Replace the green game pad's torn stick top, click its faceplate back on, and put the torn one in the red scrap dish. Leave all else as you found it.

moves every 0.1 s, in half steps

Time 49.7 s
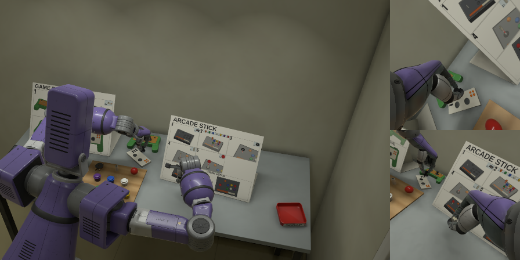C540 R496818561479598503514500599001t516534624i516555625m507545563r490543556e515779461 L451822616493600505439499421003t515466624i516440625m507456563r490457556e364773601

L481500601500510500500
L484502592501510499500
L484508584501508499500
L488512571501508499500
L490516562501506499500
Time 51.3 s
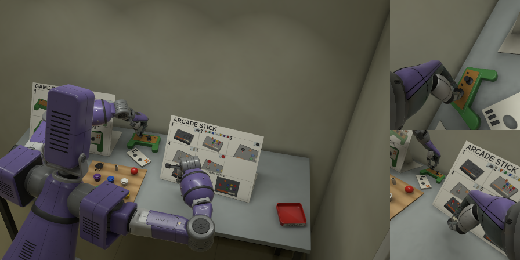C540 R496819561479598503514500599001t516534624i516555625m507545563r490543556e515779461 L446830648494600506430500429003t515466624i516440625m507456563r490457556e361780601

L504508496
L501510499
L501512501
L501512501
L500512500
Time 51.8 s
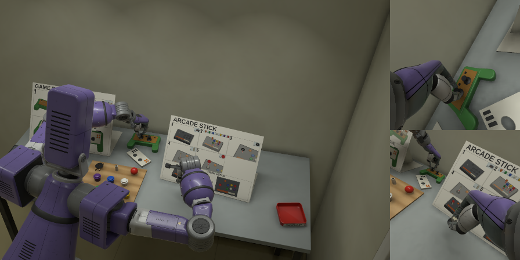C540 R496819561479598503514500599001t516534624i516555625m507545563r490543556e515779461 L446832648494600506430500429003t515466624i516440625m507456563r490457556e362781601

L500510500
L500512500
L500512500
L499516499t503485495m500499499
L499520499
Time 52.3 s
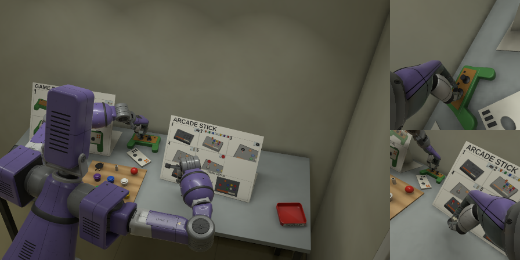C540 R496818561479598503514500599001t516534624i516555625m507545563r490543556e515779461 L446834648494600506430500429003t515466624i516440625m507456563r490457556e362782601

L500524500
L500526500
L500528500
L499518499t501488496
L499518499
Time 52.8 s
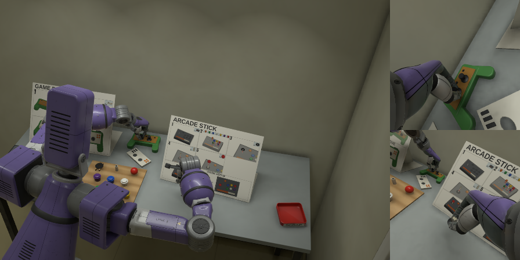C540 R496818560479598503514500599001t516534624i516555625m507545563r490543556e515779461 L446836648495600507430501429000t516465624i516443624m507455562r490457556e362783601

hold
hold
L499506499
L499496499
L499494499
L500494500t500490497i502510497
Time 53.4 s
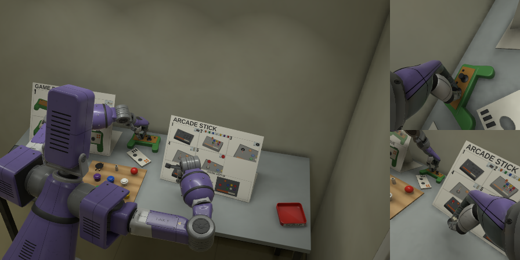C540 R496819561479598503514500599001t516534624i516555625m507545563r490543556e515779461 L446836648494600506430500429000t516464624i516443625m507455562r490457556e362783601

Lt499495498i501506498
Lt499496499i500504499m500500501r500500501
Lm500500502
Lt500495499r500500502
Lm500500502
hold
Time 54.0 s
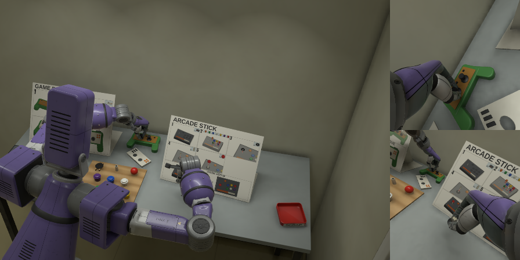C540 R496819561479598503514500599001t516534624i516555625m507545563r490543556e515779461 L446835648494600506430500429001t515465624i516442625m507455564r490457557e362783601

Lt501496499
L500502500t500499500i500501500
L500504500t500501500i500499500m500500499
L500504500t500501500i500499500
L500502500t500502500i500498500
Lt500502500i500497500
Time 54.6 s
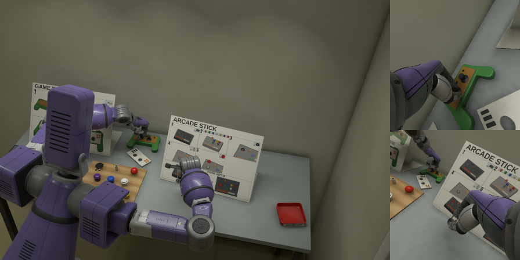C540 R496819561479598503514500599001t516534624i516555625m507545563r490543556e515779461 L446836648494600506430500429004t515467624i516441625m507455564r490457558e362783601

L499498499t500506500i499493500m500500502r500501501
Rt501513496i502488496 L499484499t500506500i499493500m500502504r500502504
L500470500t500505500i499494500m500502505r500501505
L500464500m500502505r500501506e499476501
L500468500m500501504
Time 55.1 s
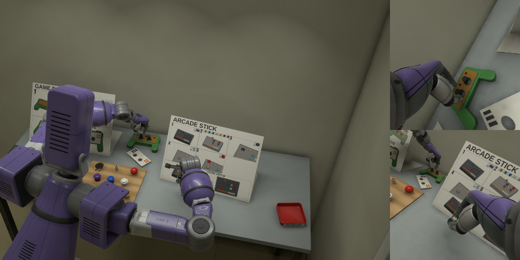C540 R496819561479598503514500599001t515534624i516555625m507545563r490543556e515779461 L446830648494600506430500429013t515473624i515433625m507458570r490459564e362780601

L500470500t500501500r500501503
L500478500m499500502
L500486500m499500502
hold
Lm500499502
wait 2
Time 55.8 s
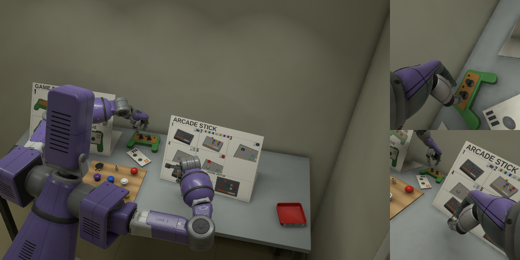C540 R496819561479598503514500599001t515534624i516555625m507545563r490543556e515779461 L446826648494600506430500429014t515474624i515432625m506458573r490460566e361778601

Lt500504501i500495502m500500505
Lt500516502i501484502m499495523
Lt500528501i504472501m498472544
Lt500532498i507470498m498448545
Lt500524497i506479497m501442528
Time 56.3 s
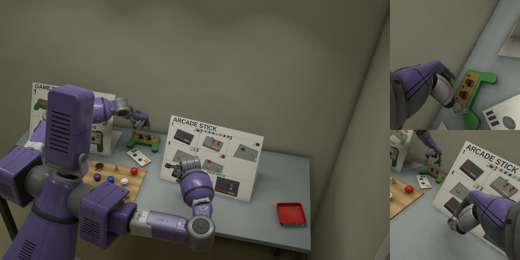C540 R496819561479598503514500599001t515534624i516555625m507545563r490543556e515779461 L446826648494600506430500429077t515504625i520401626m504422623r490460566e361778601

Li505489497m502464508
Li503496499m502482500
hold
hold
hold
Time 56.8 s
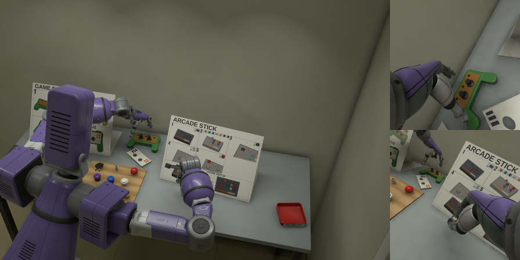C540 R496819561479598503514500599001t515534624i516555625m507545563r490543556e515779461 L446826648494600506430500429096t515512623i524394624m506394625r490460566e361778601

L500500483497504497500t500493501i500502501m500503500
L499500466497506494500t500488501i500508501m500509500
L499506449496504493500t500485501i500511501m500512500
L499514438496504493500t500489500i500510500m500512500
L498520429497504494500t500495500m500506500e469506501
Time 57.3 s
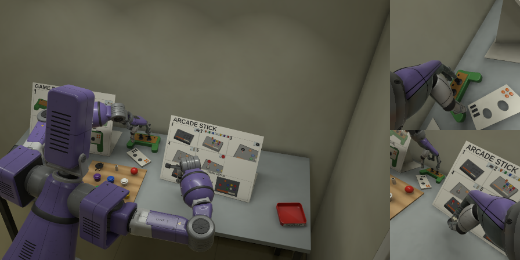C540 R496819561479598503514500599001t515534624i516555625m507545563r490543556e515779461 L446828636499600504427502432073t515496624i524407626m506407625r490460566e356780602

L498520432498504496500t500497500i500506499m500505500
L499518441497504497500i500504500m500504500
L499518449t500498500i500499500m500501500
L498518456497502497500t500494500i500500501m500502500r500500499
L498518465t500501500i500502500r500500501
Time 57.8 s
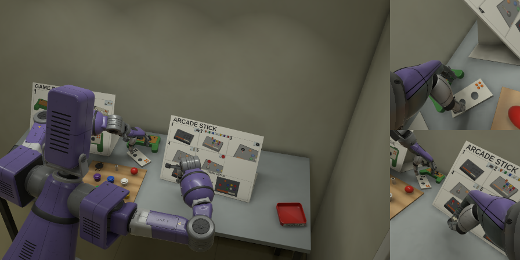C540 R496819561479598503514500599001t515534624i516555625m507545563r490543556e515779461 L446832623502600502425503433068t515493624i524409626m506411625r490460565e351782602

L499518477t500501500
L500518486i500502499r500500501
L501512493
hold
hold
hold
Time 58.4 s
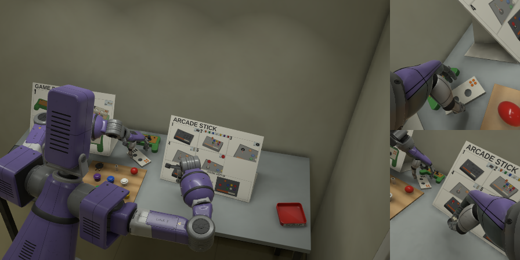C540 R496819561479598503514500599001t515534624i516555625m507545563r490543556e515779461 L446836619502600502425503434066t515494624i524413625m506412625r490460566e351784602

L500510500
L500522500
L499528499
L500524500
L500522500
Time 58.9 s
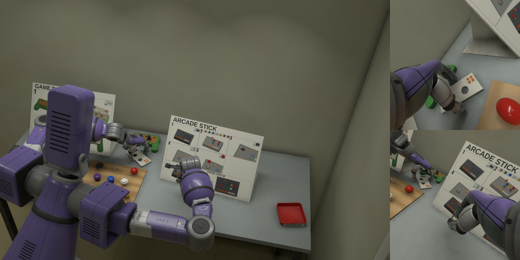C540 R496819561479598503514500599001t515534624i516555625m507545563r490543556e515779461 L446841619502600502425502434066t515494624i524413625m506412625r490460566e351787601

L500516500e503500500
L500508500
hold
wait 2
Lt500495500i500506500m500505500
hold
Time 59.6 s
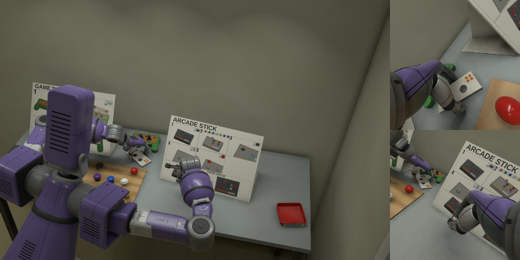C540 R496819561479598503514500599001t515534624i516555625m507545563r490543556e515779461 L446843619502600502425503434065t515493624i524413625m506413625r490460566e351787601

Lt500495500i500506500m500505500
Lt500496500i500505500m500505500
Lt500496500i500505500m500505500
Lt500501500i500501500m500505500
Lt500501500m501500500
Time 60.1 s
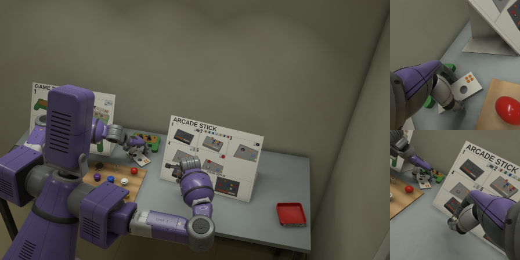C540 R496819561479598503514500599001t515534624i516555625m507545563r490543556e515779461 L446843619502600502425503434054t515489624i524420625m506420625r490460566e351787601

Lt501483498i499507499m500507498r500500498
Lt502465493i499516498m500514496r500500497
Lt504455486i498522495m499520493
Lt504457487m499520494r500500497
Lt504456486i498524495m499523493r500500497
hold
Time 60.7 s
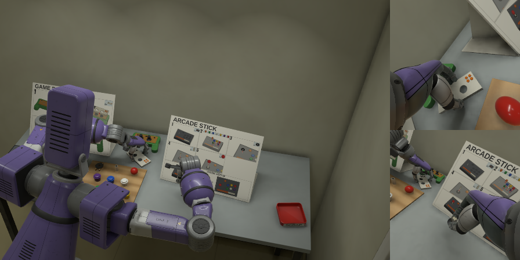C540 R496819561479598503514500599001t515534624i516555625m507545563r490543556e515779461 L446843619502600502425503434050t515486624i523421625m506421625r490460563e351787601

Lt504456485r500500497
hold
L500492500r500499497
L500478500
L500462503500498500500
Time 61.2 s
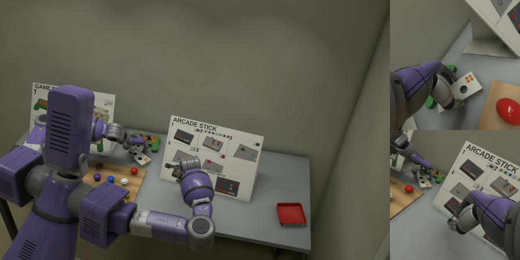C540 R496819561479598503514500599001t515534624i516555625m507545563r490543556e515779461 L446840619502600502425503433049t515486625i524422625m506421625r490459558e351786601

L500450508500494500500r500499498
L505448518500486500500
L508454532499476501500
L510464545500470500500r500498499
L510474554500466500500
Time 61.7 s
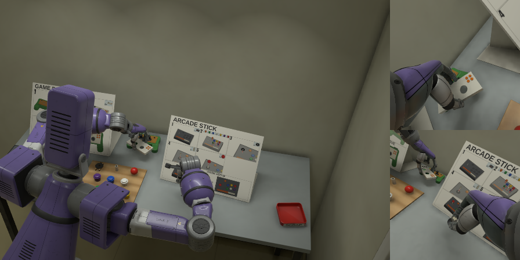C540 R496819561479598503514500599001t515534624i516555625m507545563r490543556e515779461 L447828627502600501440502420049t515486625i524422625m506421625r490457556e355781602

L511482561500464500500e542484499
L513486559500468500500e544484498
L511492558501470501500
L511494555503472500500
L510498551503476500500
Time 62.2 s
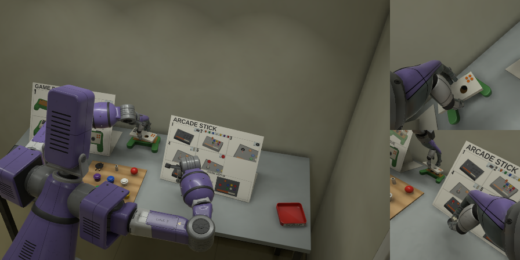C540 R496818561479598503514500599001t515534624i516555625m507545563r490543556e515779461 L450825641501600502462502407049t515486625i524422625m506421625r490456555e366778601

L508502546500480500500
L508506544500482500500
L508508538503484500500
L506510531503488500500
L503512520500492500500
